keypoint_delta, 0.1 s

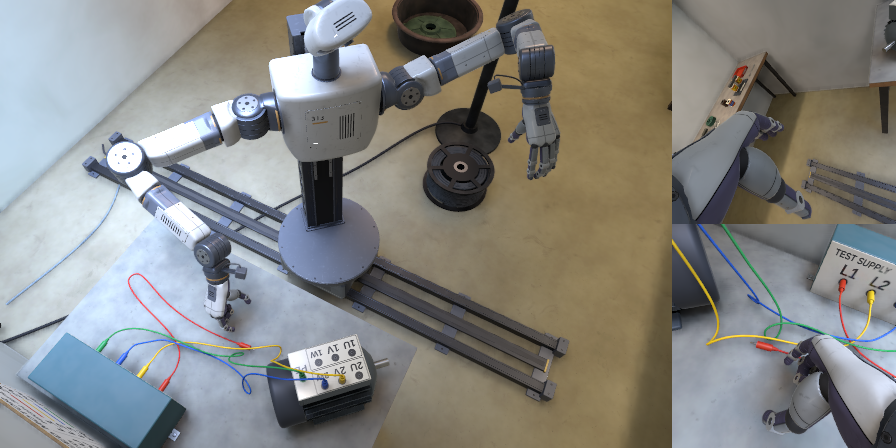R -275 1245 479, 41 91 0, -47 21 -86, 47, tips 15 4 123, 15 89 125, 6 43 74, -10 41 66, -22 39 60. L 452 902 754, 0 100 0, -25 0 97, 96, tips 15 12 123, 21 -106 124, 4 -106 125, -13 -107 122, -28 -104 102. Base. Camera 1289, 0 85 53, 100 1 0

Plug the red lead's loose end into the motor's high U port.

R501500494500499507498501498t500500500m500500500r500500499l500500500 L500500500
